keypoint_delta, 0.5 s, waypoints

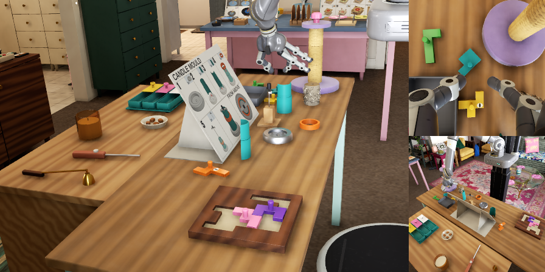R 264 497 1866, 24 90 36, 92 -9 -39, 36, tips 0 -31 176, 30 125 157, 0 29 178, -30 124 157. Base. Camera 613, -2 38 92, 100 6 0

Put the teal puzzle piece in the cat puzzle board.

R504534540503500502508500489t500500500i500500500m500500500r500500500 B500500501
